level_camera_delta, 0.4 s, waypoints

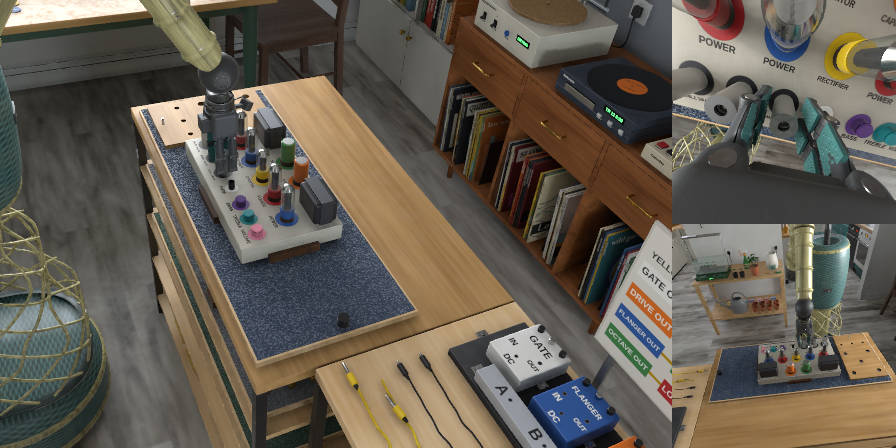R -184 990 1305, 1 100 0, 43 0 -90, 41. Base. Camera 1096, 6 67 74, 100 -8 0

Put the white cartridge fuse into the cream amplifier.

R492427512500500500481 B500500500
